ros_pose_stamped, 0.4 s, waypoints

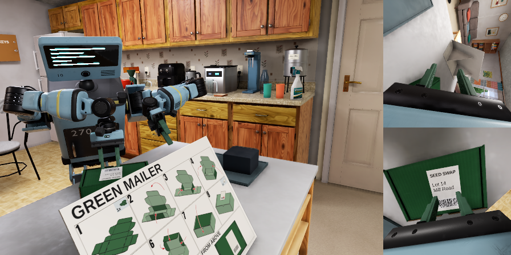R 571 33 107, 13 -2 -99, -10 -99 0, 42. L 566 260 177, 89 9 -44, 45 -25 86, 50. Base. Camera 1512 -38 469, -89 37 -25, 39 92 -3
right_pose: {position: {x: 0.5706, y: 0.0327, z: 0.1074}, orientation: {x: 0.997, y: -0.052, z: 0.065, w: 0.006}}
right_gripper: {position: 0.0424}
left_pose: {position: {x: 0.5657, y: 0.2602, z: 0.1773}, orientation: {x: 0.656, y: 0.537, z: 0.443, w: 0.292}}
left_gripper: {position: 0.0500}
base: {forward: 0.0000, left: 0.0000, turn_left: 0.000}

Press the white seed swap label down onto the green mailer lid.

right_pose: {position: {x: 0.5424, y: 0.0358, z: 0.0863}, orientation: {x: 0.997, y: -0.051, z: 0.064, w: 0.006}}
left_pose: {position: {x: 0.5653, y: 0.2600, z: 0.1770}, orientation: {x: 0.656, y: 0.537, z: 0.444, w: 0.291}}
base: {forward: 0.0000, left: -0.0001, turn_left: 0.000}
